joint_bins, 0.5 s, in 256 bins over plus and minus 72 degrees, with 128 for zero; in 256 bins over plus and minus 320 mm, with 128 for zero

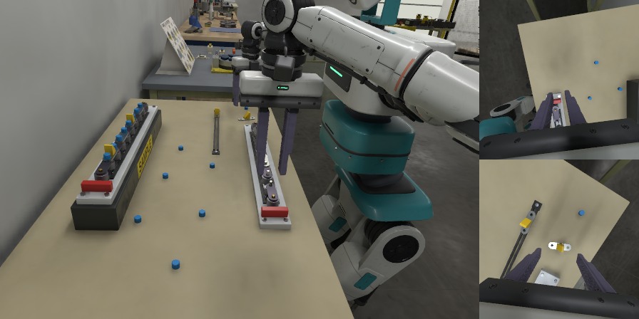R joints 125 85 -120 124 -85 92 -72, 338 -379 76, -1 1 -100, -94 -34 0, 88. L joints 124 74 -101 118 -71 105 -44, 354 340 187, 0 0 -100, 100 0 0, 29. Torso joints 340. Base. Camera 454 874 479, -7 -88 -46, -100 5 5

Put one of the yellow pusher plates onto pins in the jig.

124 130 126 128 124 124 124 176 128 128 128 128 128 128 128 57 128 128 128 128
